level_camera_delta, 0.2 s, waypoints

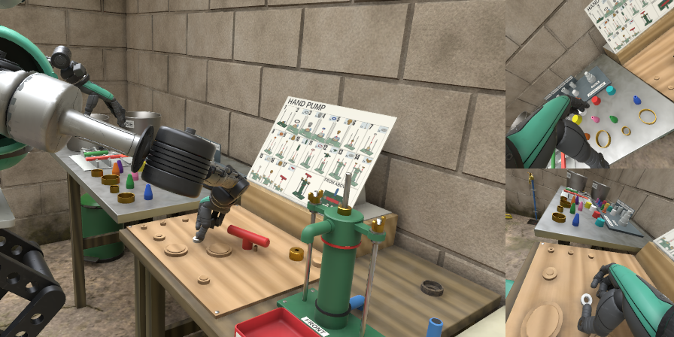R -115 483 1031, -29 96 -4, -16 0 99, 19, tips 17 23 106, 17 70 107, 6 44 74, -10 40 66, -21 39 59. L -440 259 1294, 0 100 0, -81 0 -59, 96, tips 15 12 123, 21 -106 124, 4 -106 125, -12 -107 122, -28 -104 102. Camera 501, 2 27 96, 100 -6 0

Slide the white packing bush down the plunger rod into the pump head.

R500509500500501499499t500499500i500499500m500500499r500500500l500500500 L500500501500500500500
